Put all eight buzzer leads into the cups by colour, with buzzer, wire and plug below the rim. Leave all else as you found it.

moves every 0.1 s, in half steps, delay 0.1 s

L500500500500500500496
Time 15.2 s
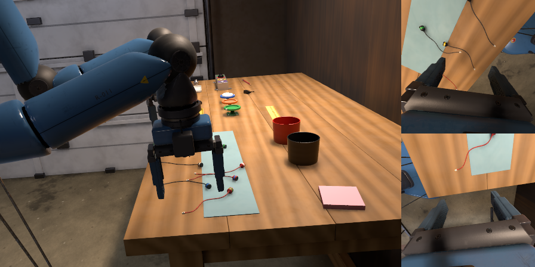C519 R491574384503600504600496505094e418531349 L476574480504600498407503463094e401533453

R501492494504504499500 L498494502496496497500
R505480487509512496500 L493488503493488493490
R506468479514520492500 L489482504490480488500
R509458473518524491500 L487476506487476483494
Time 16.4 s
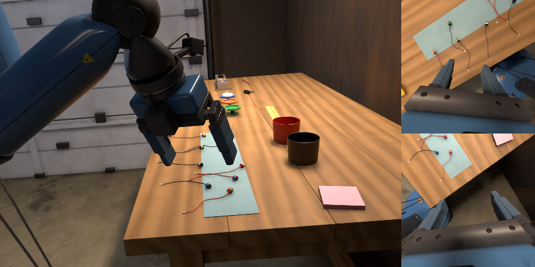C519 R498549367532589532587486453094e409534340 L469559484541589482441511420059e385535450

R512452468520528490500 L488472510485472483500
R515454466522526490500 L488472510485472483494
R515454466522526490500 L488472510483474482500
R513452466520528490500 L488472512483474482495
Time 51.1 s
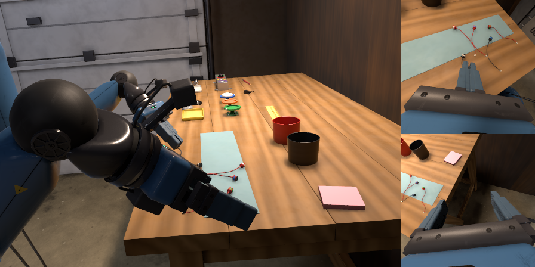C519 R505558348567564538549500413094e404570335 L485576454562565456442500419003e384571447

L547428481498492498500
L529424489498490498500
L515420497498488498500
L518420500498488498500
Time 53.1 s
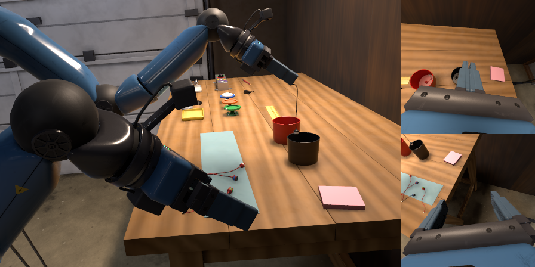C519 R505558348567564538549500413094e404570335 L557541450579559484481500402003e441546452

L518500501
L508500502
hold
hold
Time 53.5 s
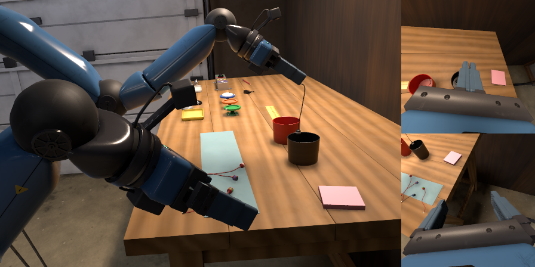C519 R505558348567564538549500413094e404570335 L559541450579559484481500402003e442544452

hold
hold
L494526499501500506500
L490554498502500511500
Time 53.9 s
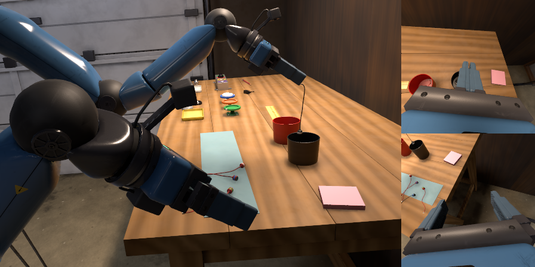C519 R505558348567564538549500413094e404570335 L558544450578561485481500402003e442545452

L488576498501500515500
L492588500502498519500
L502590502505498525500
L514582503506500530500
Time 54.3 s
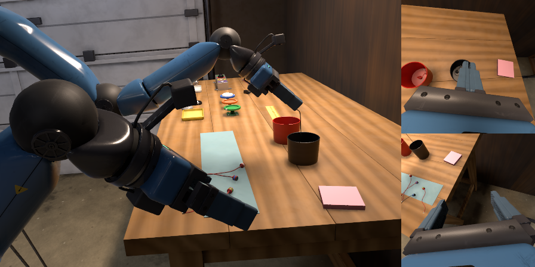C519 R505558348567564538549500413094e404570335 L557562450569572487482499402003e442545451

L520576502506500532500
L520572502506500532500
L518572503505500527500
L512572502504500521500
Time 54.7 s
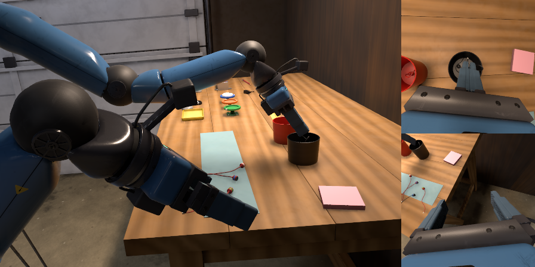C519 R505558348567564538549500413094e404570335 L562579450550586490481499402003e453532450

L506554501503500515500
L502532502502500509510
L500514502501500504500
hold
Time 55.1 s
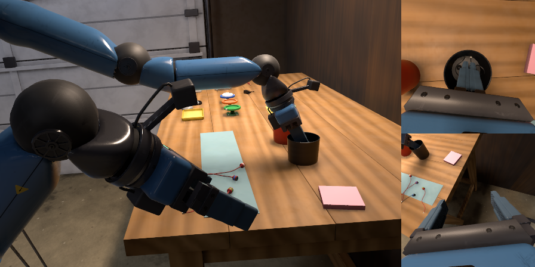C519 R505558348567564538549500413094e404570335 L563588451543590491481500402003e459523450

hold
hold
hold
hold
